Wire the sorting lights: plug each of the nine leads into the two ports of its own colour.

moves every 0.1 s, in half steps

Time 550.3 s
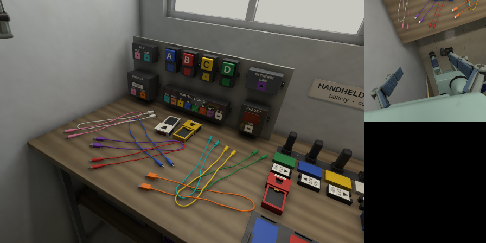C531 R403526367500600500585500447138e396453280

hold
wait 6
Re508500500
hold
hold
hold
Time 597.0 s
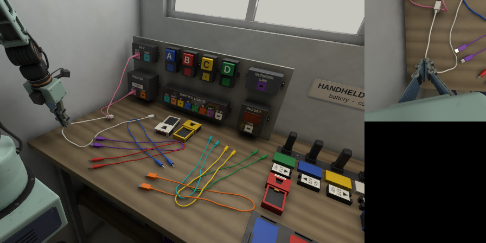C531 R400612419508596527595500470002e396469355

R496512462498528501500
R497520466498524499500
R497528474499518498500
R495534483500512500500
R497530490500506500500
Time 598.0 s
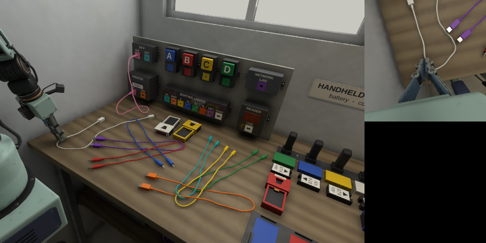C531 R399621410514596524587500450002e384474355

hold
hold
hold
hold
hold
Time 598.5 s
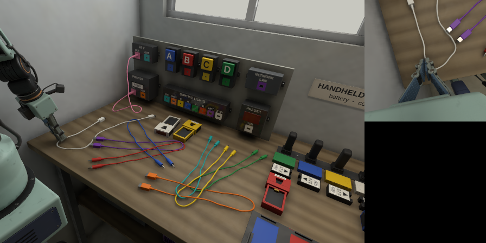C531 R399621410514596524587500450002e384474355

hold
hold
hold
hold
hold
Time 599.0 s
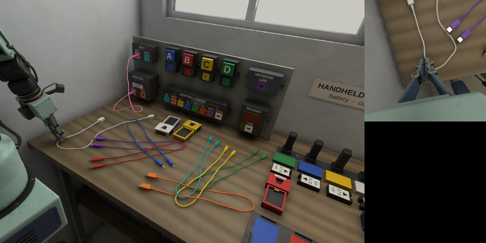C531 R399621410514596524587500450002e384474355

hold
hold
hold
hold
R500500500500500500526
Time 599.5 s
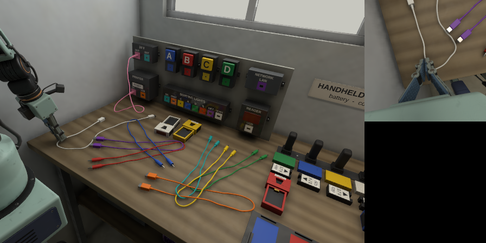C531 R399621410514596524587500450002e384474355

hold
hold
hold
hold
hold
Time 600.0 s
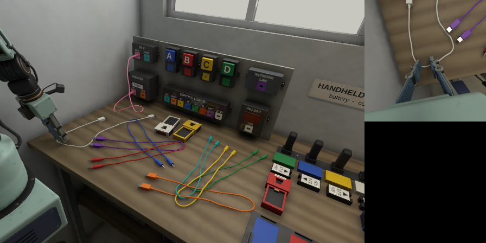C531 R399621410514596524587500450029e384474355

R500498500
R500490500499500502500
R502476501495502503500
R510458506489502505500
R518444514484504509500
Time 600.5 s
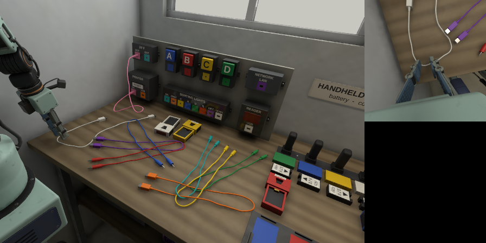C531 R399616410512597520586500449029e390471354

R535438524484508510500
R554436537488510509500
R568440546493510504500
R576448552498510501500
R581450557501512498500
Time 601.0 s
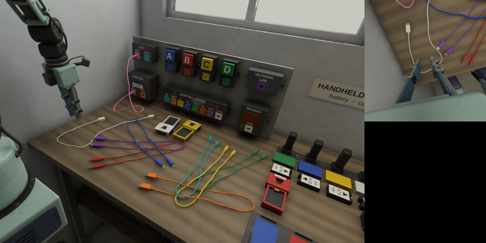C531 R414599420507599510582500442029e407465354

R581448557501512498500
R579448555501512498500
R581450557503512497500
R581452557503512497500
R581450557501512498500
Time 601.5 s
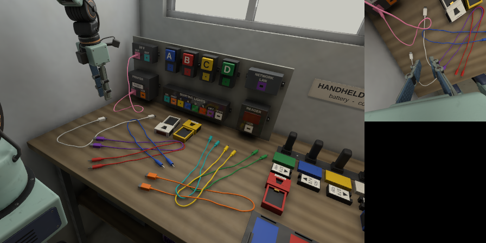C531 R437585436510599511574500433029e414466357

R579450555502512499500
R581448557504512499500e518518530
R581450555503512497500
R580450557503512497500
R581452557503512497500
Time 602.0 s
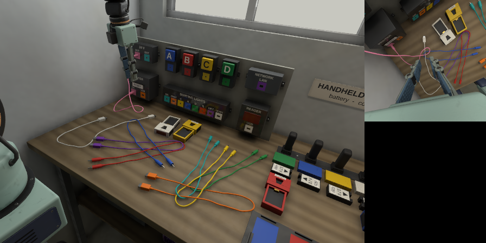C531 R459571451512599511566500425029e421472366

R576460552503512495500
R561480544504512493500
R546508533508510490500
R528540521511508487500
R515564510514508484500
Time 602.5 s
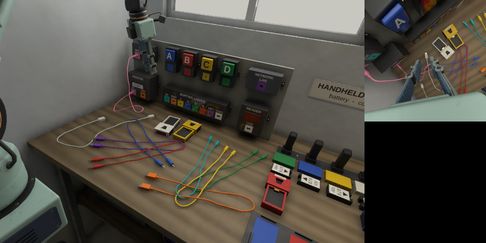C531 R475570462520597514558500419029e425479374

R505580505515506479500
R501588502515506477500
R500592500515506479500
R500590500513506480500
R499588498511506480500
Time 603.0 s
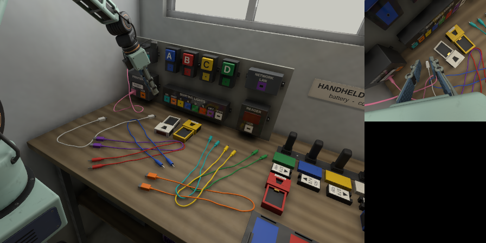C531 R476593462539589524553500415029e413485379

R498584501512506482500
R500572500509504487500
R499560498506502490500
R499540498
R498522499
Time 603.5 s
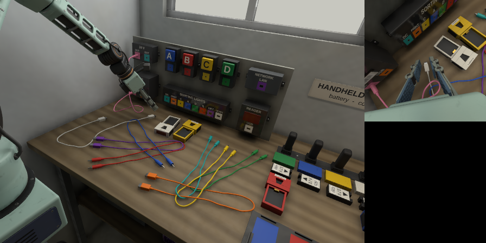C531 R476611462550582529550500414029e402498386

R500508500
hold
hold
R499500498500500500496
R498502499
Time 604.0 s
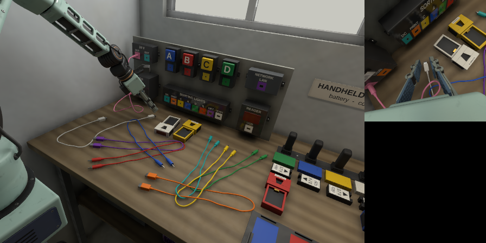C531 R476612462549582529550500414027e402499386

R493504498
R491506498
R491508496
R493508496
R493508496500502500500
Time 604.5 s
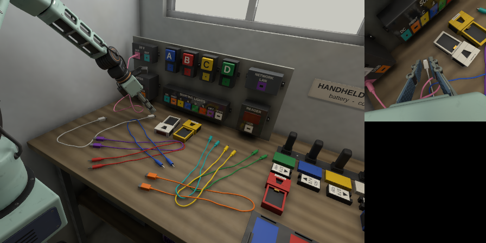C531 R474614461550582529550500413025e400499386

R493508496500502500495
R491508498
R491506498
R491506496
R493506496
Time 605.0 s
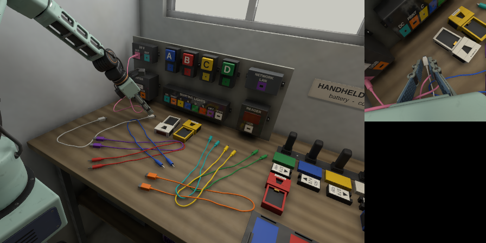C531 R471616460550582528549500413020e398501386

R493506496
R493508496
R493508498500502500497
R493510498
R493510498
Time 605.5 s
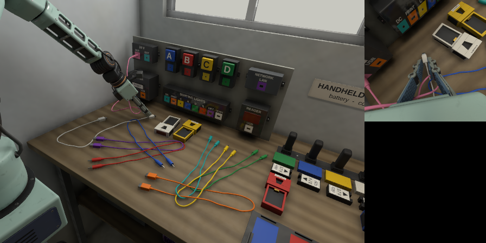C531 R469618460550582528549500413017e396502386

R498510499
R502508501
R505508503
R507508504
R507508504
